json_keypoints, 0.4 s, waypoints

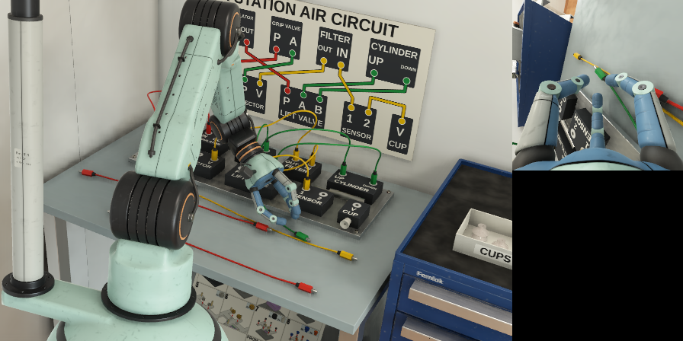R 365 -147 47, -39 -72 -57, 27 51 -82, 29, tips 0 -23 147, 20 11 147, -19 11 147. Base. Camera -994 -445 934, 84 24 -49, 30 -95 6
{"arm": {"points": [411.5, -60.4, 115.9, 358.4, -159.4, 67.2, 371.4, -134.8, 27.2], "thumb": [0.0, -22.5, 147.2], "index": [19.6, 10.9, 146.8], "middle": [-19.2, 10.8, 146.9]}, "base": [0.0, 0.0, 0.000]}

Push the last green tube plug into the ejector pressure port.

{"arm": {"points": [409.3, -66.1, 105.6, 356.3, -165.0, 56.5, 369.5, -140.4, 16.8], "thumb": [0.0, -22.3, 147.2], "index": [19.6, 10.9, 146.9], "middle": [-19.7, 10.9, 146.8]}, "base": [0.5, 0.2, 0.000]}
